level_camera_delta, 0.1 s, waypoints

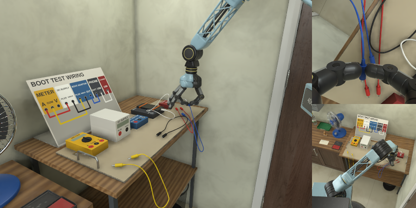R 180 371 1101, -1 100 2, -100 -1 -5, 4, tips 0 -16 158, 30 104 172, 0 11 160, -30 103 172. Base. Camera 452, 0 32 95, 100 0 0

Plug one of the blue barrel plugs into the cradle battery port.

R485470493491541501496t500512492i500498501m500481487r500496502 B500500500
